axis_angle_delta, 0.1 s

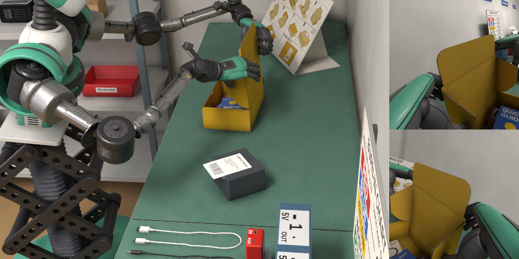R 627 34 183, 27 52 -81, 88 21 43, 59, tips 13 10 124, 21 84 125, 4 83 125, -12 84 121, -28 86 109. L 676 222 181, -5 -60 -80, -66 62 -42, 58, tips 16 -11 124, 21 -84 125, 4 -84 125, -12 -84 121, -28 -86 109. Base. Camera 581 -1538 982, -6 85 -53, 100 2 -8

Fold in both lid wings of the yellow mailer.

right position: -0.2 0.1 0.0; rotation: 0.22 -0.13 -0.97 0.1; gripper: 5.9; thumb: 0.3 0.0 0.0; index: 0.0 0.0 0.0; middle: 0.0 0.1 0.0; ring: 0.0 0.0 0.0
left position: -0.1 0.0 0.0; rotation: -0.14 -0.21 0.97 0.2; gripper: 5.7; thumb: 0.2 -0.1 0.0; index: -0.1 -0.1 0.0; middle: 0.0 0.0 0.0; ring: 0.0 -0.1 0.0; little: 0.0 0.0 0.0
